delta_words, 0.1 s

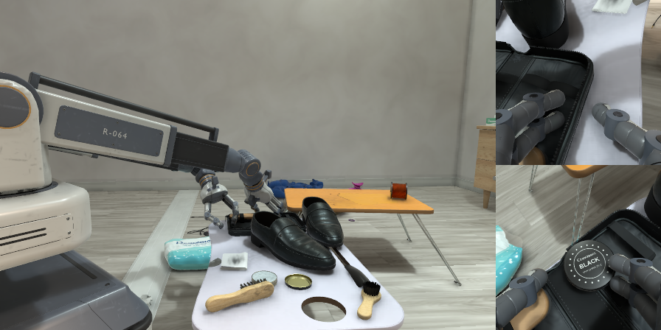R 62 310 1039, 28 75 60, 85 10 -52, 59, tips 0 -39 145, 12 37 147, -12 38 147. L -67 326 987, 42 64 -64, -90 21 -38, 26, tips 0 22 146, 12 -21 146, -12 -21 147. Camera 608, 0 14 99, 100 0 0

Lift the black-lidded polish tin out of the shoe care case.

R up 8 near 10 tipaway 0 open 1t500498500i500502500m500497500 L down 5 near 1 tipleft 1 open 35t500520500i500480500m500476500
